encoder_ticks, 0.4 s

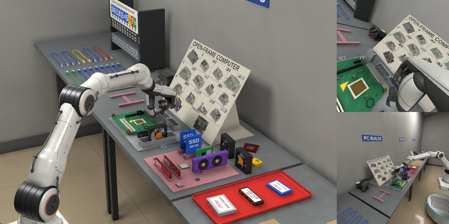R joints -30 38 64 -27 43 13, 782 389 875, 10 3 -100, 96 26 10, 8, tips 23 46 155, 25 87 156, 9 63 97, -14 57 85, -31 56 77. Torso joints 326. Base. Camera -369 -1419 1888, 50 76 -42, 83 -55 0
1711,2483,2773,1736,2540,2194,8,23,46,155,25,87,156,9,63,97,-14,57,85,-31,56,77,326,0,0,2048

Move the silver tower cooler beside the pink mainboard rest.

1711,2482,2763,1737,2555,2184,8,24,46,155,25,87,156,9,62,105,-14,57,90,-31,56,83,326,0,0,2048
